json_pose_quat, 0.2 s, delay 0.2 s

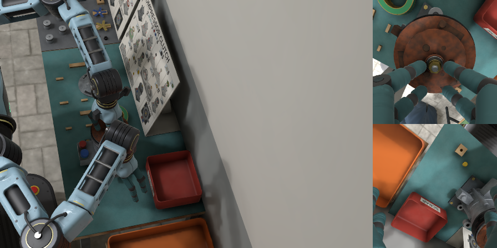R 368 -315 237, 0 0 -100, -51 86 0, 112, tips 19 -74 126, 19 74 126, -19 74 126, -19 -74 126. L 386 -120 203, 0 0 -100, 46 -89 0, 20, tips 18 18 131, 19 -18 131, -19 -18 131, -19 18 131. Base. Camera 135 -960 1553, 30 48 -82, 93 -35 13
{"right": {"position": [0.368, -0.315, 0.237], "rotation": [0.001, -0.263, 0.965, 0.000], "gripper": 0.112, "thumb": [0.019, -0.074, 0.126], "index": [0.019, 0.074, 0.126], "middle": [-0.019, 0.074, 0.126], "ring": [-0.019, -0.074, 0.126]}, "left": {"position": [0.386, -0.120, 0.203], "rotation": [0.000, -0.972, -0.237, -0.002], "gripper": 0.020, "thumb": [0.018, 0.018, 0.131], "index": [0.019, -0.018, 0.131], "middle": [-0.019, -0.018, 0.131], "ring": [-0.019, 0.018, 0.131]}, "base": [0.000, 0.000, 0.000]}

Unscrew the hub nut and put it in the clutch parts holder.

{"right": {"position": [0.369, -0.315, 0.237], "thumb": [0.019, -0.075, 0.126]}, "left": {"position": [0.387, -0.102, 0.203], "rotation": [0.000, -0.959, 0.284, -0.001], "index": [0.019, -0.019, 0.132]}}
